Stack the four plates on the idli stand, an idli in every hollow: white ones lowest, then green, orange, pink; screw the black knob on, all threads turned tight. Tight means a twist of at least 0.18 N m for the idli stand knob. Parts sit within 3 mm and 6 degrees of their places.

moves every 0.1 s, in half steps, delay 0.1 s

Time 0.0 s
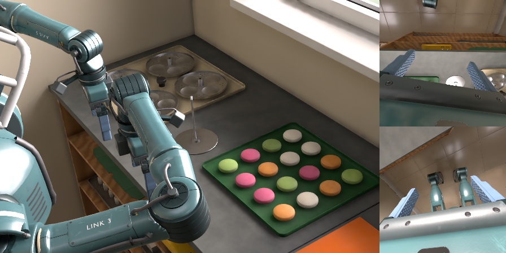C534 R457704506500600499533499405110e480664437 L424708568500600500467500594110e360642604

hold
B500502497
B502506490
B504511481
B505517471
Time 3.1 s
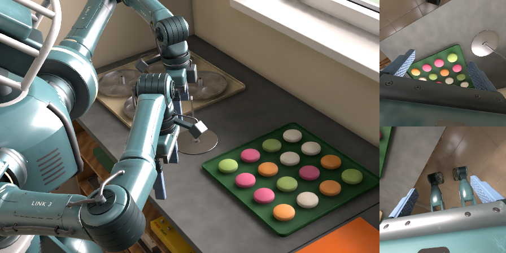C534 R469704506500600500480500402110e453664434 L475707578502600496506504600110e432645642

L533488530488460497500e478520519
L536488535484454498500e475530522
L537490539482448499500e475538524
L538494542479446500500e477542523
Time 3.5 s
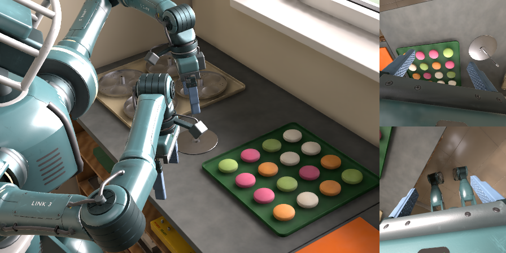C534 R469704506500600500480500402110e453664434 L482704584506599487474515595110e427652647

L542496545477442502500e477548523
L542500545474440503500e482556520
L542508545473438507500e487560517
L543514541472438513500e494562513
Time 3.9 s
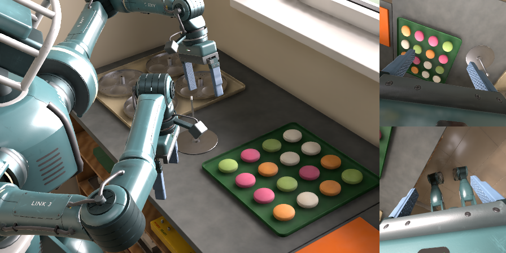C534 R469704506500600500480500402110e453664434 L491704594513595472435529570110e423664652

L542522534469440516500e502568509
L545528525466442520500e510572503
L548534513467444522500e521572498
L549540501468446526500e532568490
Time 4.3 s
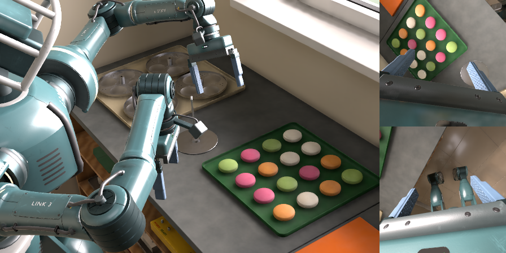C534 R469704506500600500480500402110e453664434 L501709600516588456408530526110e426679652

L554540486469450531500e545564481
L553540473472454534500e551560474
L555540459476458535500e558548468
L557536445480462536500e564538462
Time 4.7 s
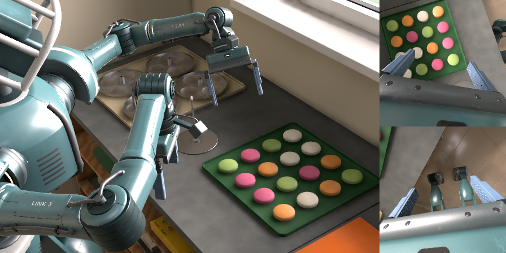C534 R469704506500600500480500402110e453664434 L512717596515582444401511490110e433690649

L557528435484466537500e570526455
L556522426490468537500e574514450
L555514420495470534500e576504444
L551506419500472531500e574490442
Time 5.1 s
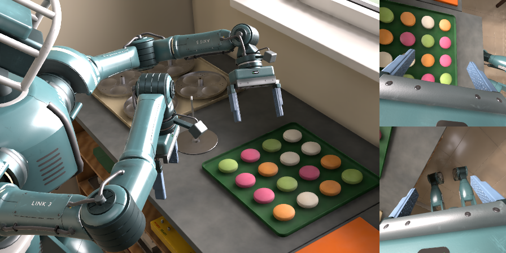C534 R469704506500600499480499402110e453664434 L526724580507578438410478462110e453696635

L547502418506474531500e571480437
L541500420514472531500e568468434
L534502420519468530500e562464432
L530506429524466527500e551460433
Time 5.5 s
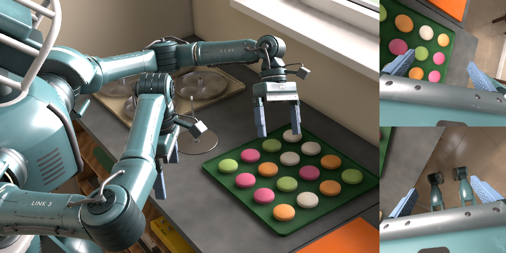C534 R469704506500600499480499402110e453664434 L534724564501582443425463445110e465692624

L524506442525466521500e544454439
L523500452527466516500e537454440
L525496463528466512500e529456441
Re500500500 L524490471528466505500e524454444
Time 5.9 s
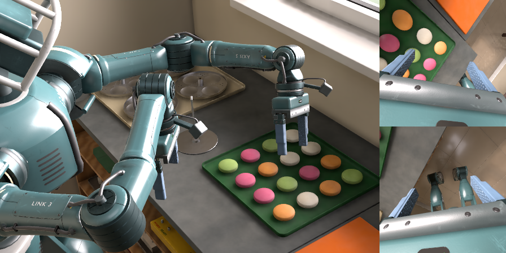C534 R469704506500600499480499402110e453664434 L540725551499592461449466421110e475683610

L524484480527466501500e515454452
L525480486523466498500e515456452
L525476492522470496500e507460458
L522474494519474493500e506464464
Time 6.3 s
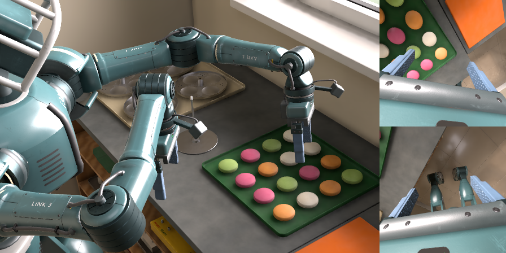C534 R469704506500600499480499402110e453664434 L546721546506598480473483405110e480673598

L519476497515476492500e504468470
L517476498512480493500e501474473
L515478500510484492500e499478481
L510484501508488494500
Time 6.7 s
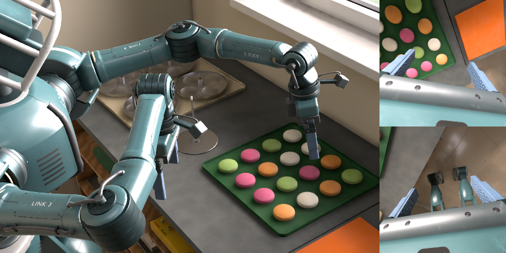C534 R469704506500600500480499402110e453664434 L551715545515599496492497400110e480664590

L506490502505492497500
L504496501
hold
hold
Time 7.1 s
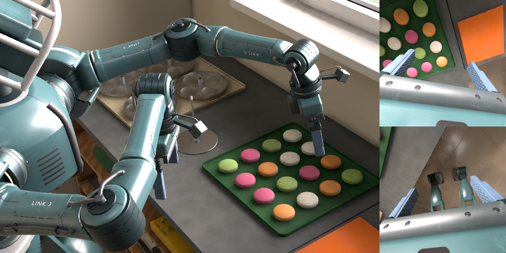C534 R469704506500600500480499402110e453664434 L552713546517599500497500400110e481663588

hold
R500504500 L500504500
R500516500e500518500 L500516500e499514502
R500530500e500532500 L500530500e499528502
R500534500e500534500 L500536500e499534502
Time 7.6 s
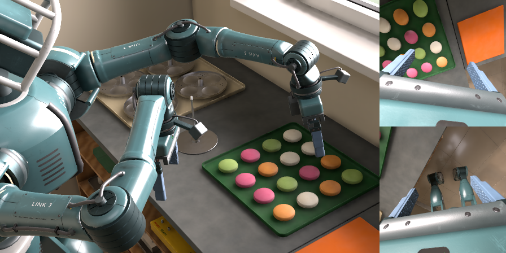C534 R469707506500600500480500402110e453667434 L552716546517599499497500400110e481667589

R500526500e500526500 L500526500e500528500
R500512500 Le498512499
hold
hold
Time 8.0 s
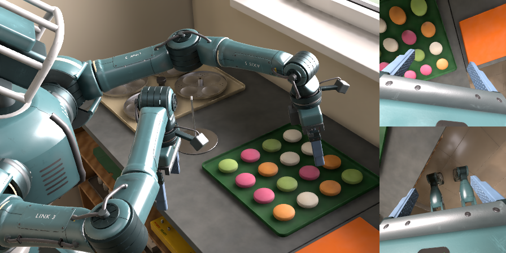C534 R469711506500600500480499402110e453671434 L552720546517599499497500400110e480670588

hold
L500502500
R500500500 L500506500500500500460
L500520500500500500460
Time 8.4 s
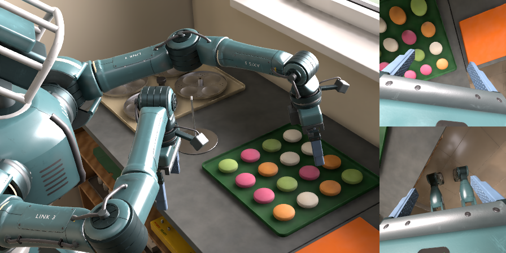C534 R469711506500600500480499402110e453671434 L552720546517599499497500400110e480670588

L500540500500500500460
L500564500500500500463
L500580500
L500584500501498498500
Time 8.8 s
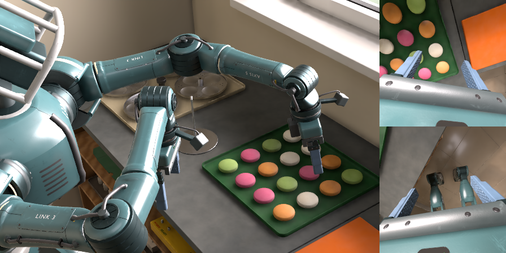C534 R469711506500600500480499402110e453671434 L552731546517599499497500400079e481674589

L499582502
L499564502500500500500
L500546500
L501522498
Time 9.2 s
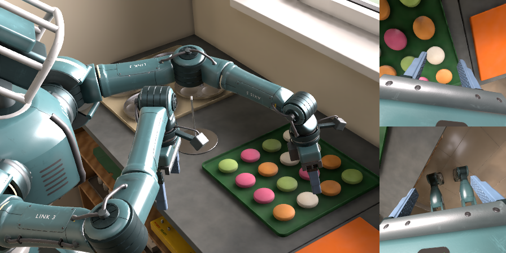C534 R469711506500600500480499402110e453671434 L552748546517598499497500400064e482683590

L500506500
hold
hold
L489522516
L482546528
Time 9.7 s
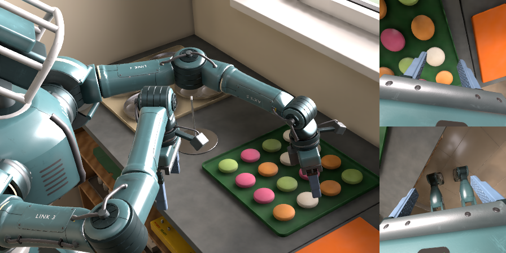C534 R469711506500600500480500402110e453671434 L551750547518598499497500400064e481684591

L485554523
L496546507
L500534500
L500522500
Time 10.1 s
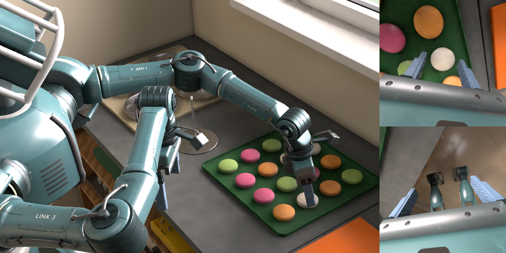C534 R469711506500600500480500402110e453671434 L550760550517598499497500400064e481688594

L500510500
hold
hold
L500500500500500500486
hold
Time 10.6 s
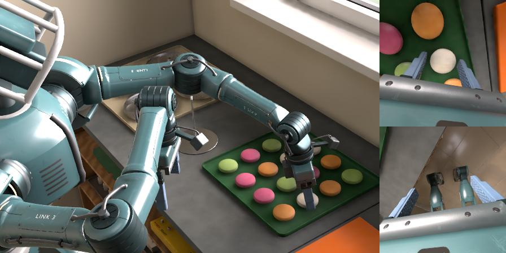C534 R469711506500600500480499402110e453671434 L550762550517598499497500400064e481689593

hold
hold
L500496500
L500476500
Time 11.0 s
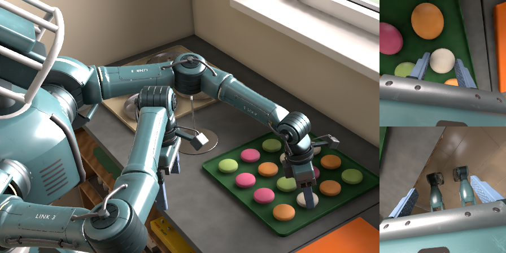C534 R469711506500600500480499402110e453671434 L550762550517598499497500400052e481689594

L497452503
L482436520500494500500
L466430540500490500500
L450440561500486500500
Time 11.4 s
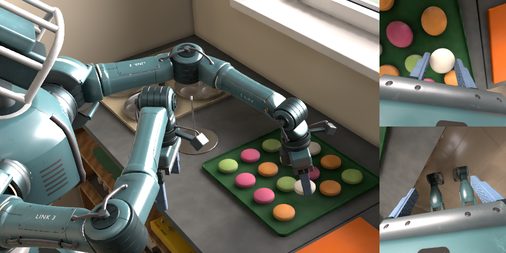C534 R469711506500600500480500402110e453671434 L546749554518598500501500400052e479682602

L438454574500482500500
L434464581499480502500e450470590
L432464581501480502500
L432464581501480502500
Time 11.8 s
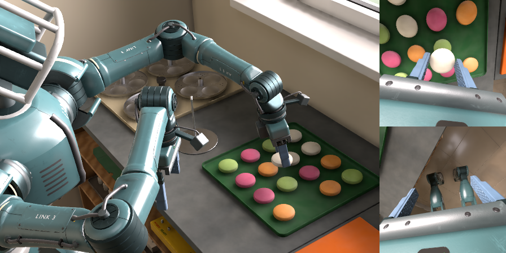C534 R469711506500600500480500402110e453671434 L532740571518598503515500401052e468675622

L432464581499480502500
L432464583500480500500
L432464581502480501500
L432464581501480502500
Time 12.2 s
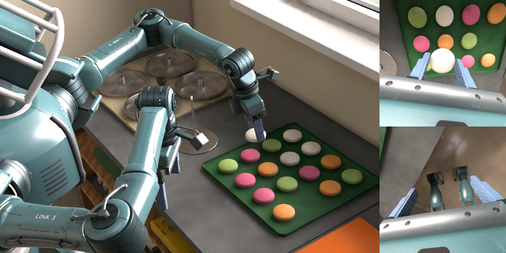C534 R469711506500600500480500402110e453671434 L519733587518598505528500404052e456675635

L434464581499480502500
L432464581499480502500
L432464581501480502500
L432464583502478501500
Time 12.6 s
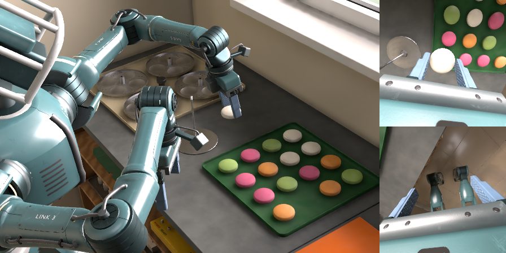C534 R469711506500600500480500402110e453671434 L502724607516598507544500410052e434680649

L432466581500476500500
L429470584499478502500
L429478584501480502500
L429488586501482502500e421548509
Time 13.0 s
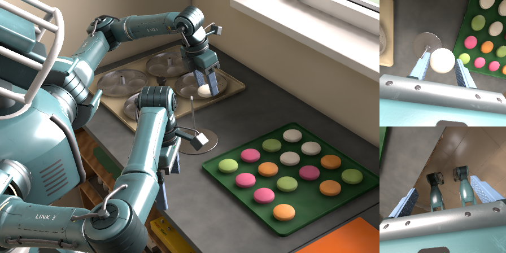C534 R469711506500600500480500402110e453671434 L489718622515598509557499418052e421685653

L429498586499482502500e418548504
L429512584500482500500e411532498
L429524584502480501500e404512494
L432530583502480501500e408494489
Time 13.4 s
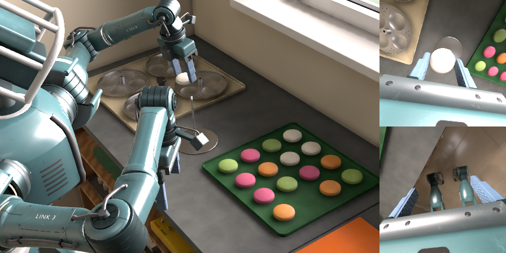C534 R469711506500600500480500402110e453671434 L474719641514598511568499426052e402694654

L434534581502478501500e407478485
L435534580502478501500e416480481
L432536581502480501500e425492477
L433538579500480500500e434502476
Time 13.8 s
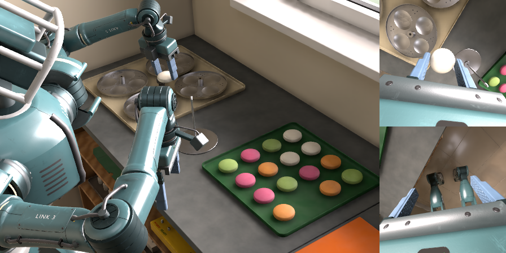C534 R469711506500600500480500402110e453671434 L458728661511598514580500439052e378692650

L433540579500480500500e447512475
L433538577502480501500
L433540577502480501500
L433540577500482500500
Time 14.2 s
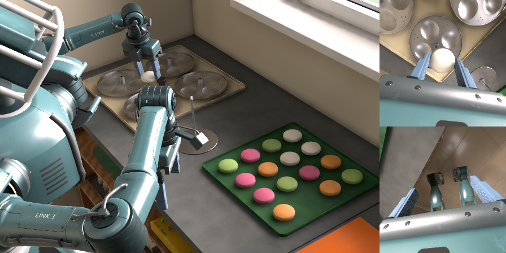C534 R469711506500600500480500402110e453671434 L443737678509598515588500453052e367693645

L433538577500482500500e477512485
L431538578502480501500e486516490
L433538579502480501500e488512491
L433538577500480500500e499508498
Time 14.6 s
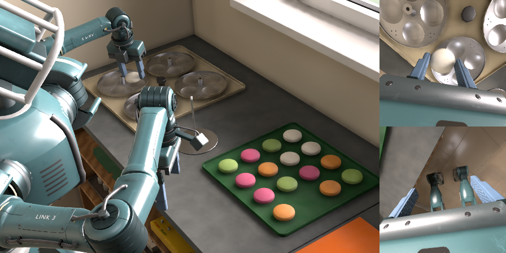C534 R469711506500600500480500402110e453671434 L428745696506598516594500466052e364696642

L436538574500480500500e504508501
L449530559502484501500e506510502
L464520540502490501500e507506504
L482510522
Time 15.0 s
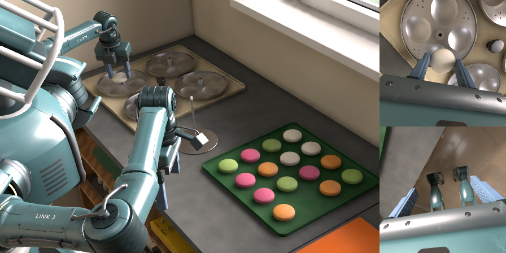C534 R469711506500600500480500402110e453671434 L417752708504599517597500476052e364697642

hold
hold
hold
hold
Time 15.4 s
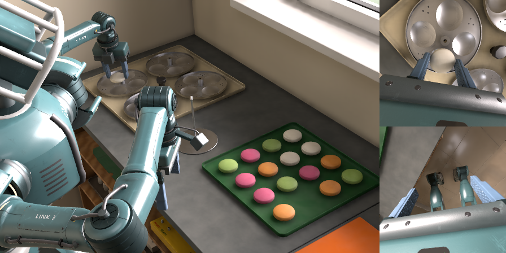C534 R469711506500600500480499402110e453671434 L416753710504598517597500477052e365698643

hold
L497518489
L493538479
L494542486500498500500
L497534495
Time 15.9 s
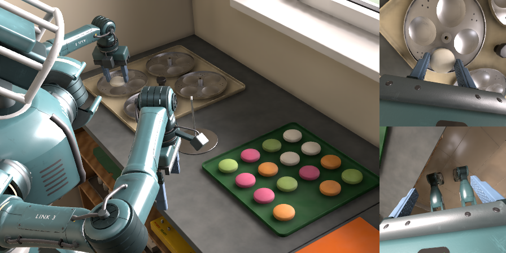C534 R469711506500600500480499402110e453671434 L415758707504598517597500477052e363700641

L498524499
L500516500
hold
hold
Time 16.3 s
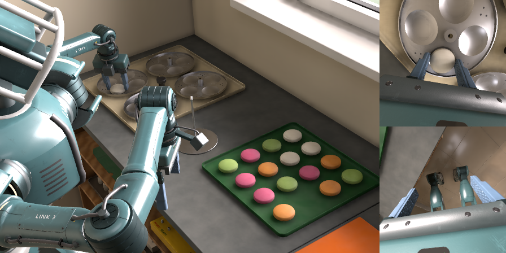C534 R469711506500600500480500402110e453671434 L415762707504598517598500478052e363701641

L500502500500500500512
hold
hold
hold
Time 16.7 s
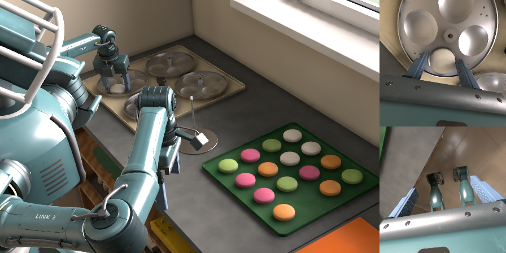C534 R469711506500600500480499402110e453671434 L415763707504598517598500478064e363701641

L500496500
L502478499
L508456494500502500500e498490501
L530448473498506501500e499488502
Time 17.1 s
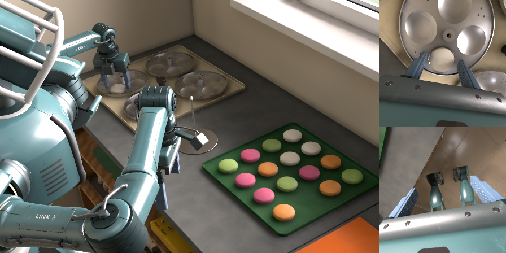C534 R469711506500600500480499402110e453671434 L415759707504598517598500478064e363700641

L556452453498510501500e505486505
L575468440498514501500e510486509
L581484431497516503500e519494514
L582492429495516503500e528496518
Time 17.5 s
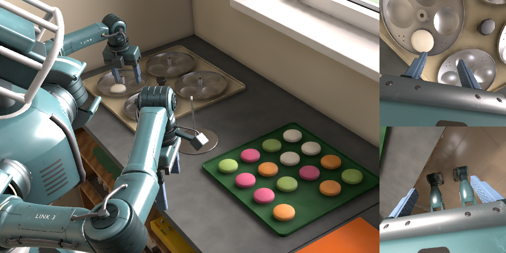C534 R469711506500600500480499402110e453671434 L428750696504599516595501470064e364697642

L584492430496516501500e534498520
L584492430498516501500e540498521
L584492428498516501500e548496523
L584492430496514501500e554496523
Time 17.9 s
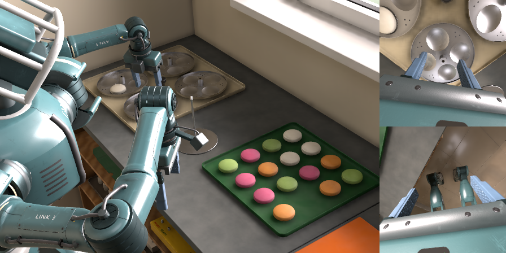C534 R469711506500600500480499402110e453671434 L448748678504599513590502457064e374696648

L584492430496514501500e560490525
L584492430496516501500e564486524
L584490428495516503500e571490522
L584490428497516503500e580490518
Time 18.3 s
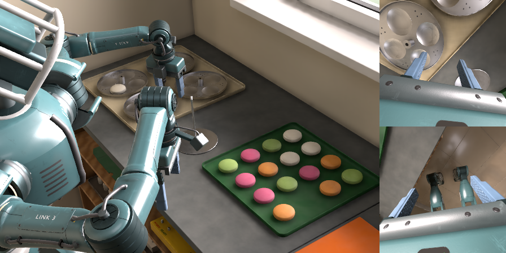C534 R469711506500600500480499402110e453671434 L467746662504599510585502447064e389694653

L584492430498518501500
L584492430496516501500
L582494427496516501500
L582496427498514501500
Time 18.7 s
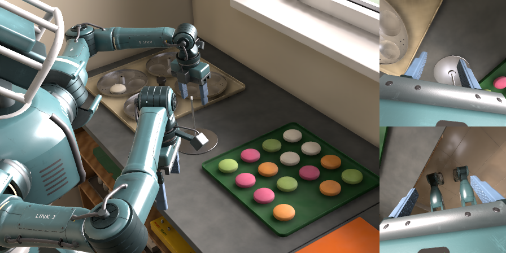C534 R469711506500600500480499402110e453671434 L482744648504600508578502438064e403691655

L584500430498514501500
L584506428496514501500
L584510428496514501500
L582516429498516501500
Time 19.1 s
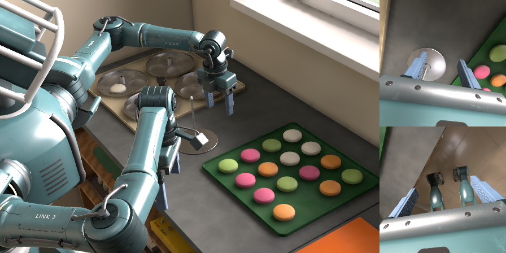C534 R469711506500600499480499402110e453671434 L503745630502600505570502429064e430684651

L580518429498516501500
L580520429498516499500e590486452
L581520431498516499500e588490445
L581520431496514501500e586496436
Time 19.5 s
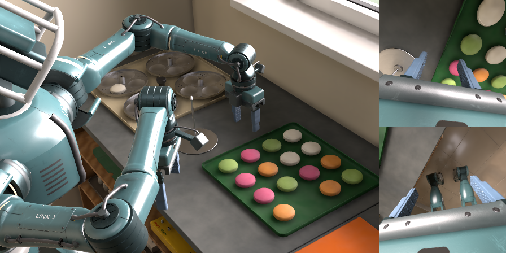C534 R469711506500600499480499402110e453671434 L521750615502600503561502420064e451681640

L579522430496514501500
L579522430498516499500
L576520434498516501500
L565516445498512501500
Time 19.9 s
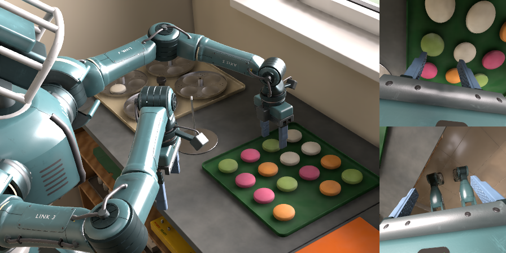C534 R469711506500600499480499402110e453671434 L536754601500600501552501415064e464683628

L545512463498508499500
L522506481
hold
hold
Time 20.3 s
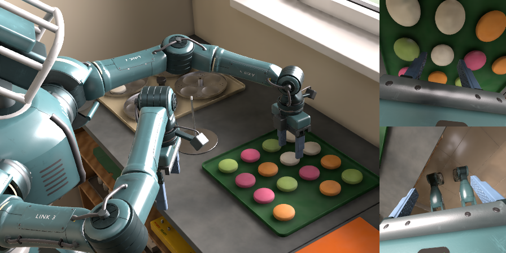C534 R469711506500600500480499402110e453671434 L544756594500600500548500412064e473686614

hold
hold
L498518499
L496536499
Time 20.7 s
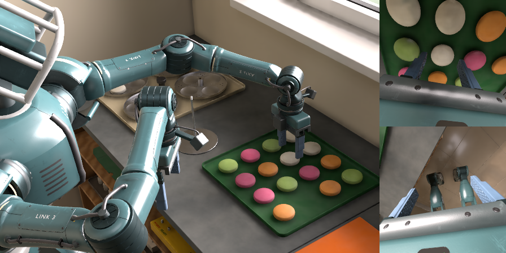C534 R469711506500600500480500402110e453671434 L544757594500600500548500412064e473686615

L498534499
L500520500
L500508500
hold
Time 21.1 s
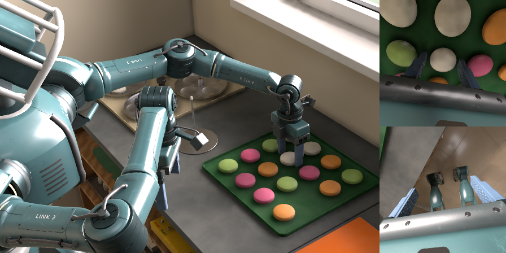C534 R469711506500600500480499402110e453671434 L544763594500600500548500412064e473689614

L500500500
hold
L500500500500500500487
hold
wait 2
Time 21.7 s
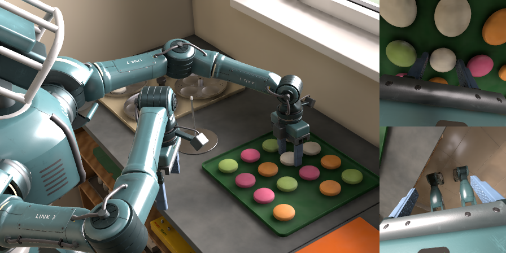C534 R469711506500600500480499402110e453671434 L544763594500600500548500412053e473689614

L500496500
L500478500
L497456503
L483450518500494500500
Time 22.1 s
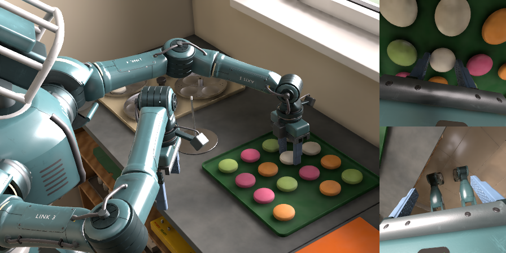C534 R469711506500600500480499402110e453671434 L544759594500600500548500412052e473687615

L468456535500486500500
L453472551500476500497
L442490561499468502496
L435500569499464502508
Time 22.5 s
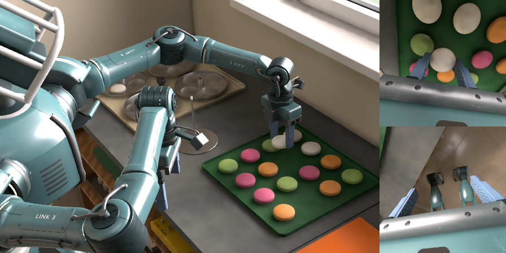C534 R469711506500600500480500402110e453671434 L537752601501600500557500418052e466683625

L429500576499462502500
L429498576500462500500
L429500576500462500500
L429500576499464502500
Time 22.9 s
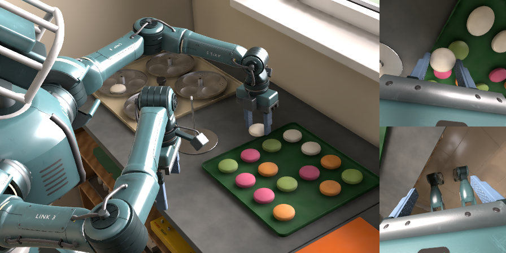C534 R469711506500600500480500402110e453671434 L522752617501600500578499437051e451683640

L429500576501464502500
L427500575501464502500
L429500576500464500500
L429500576500464500500
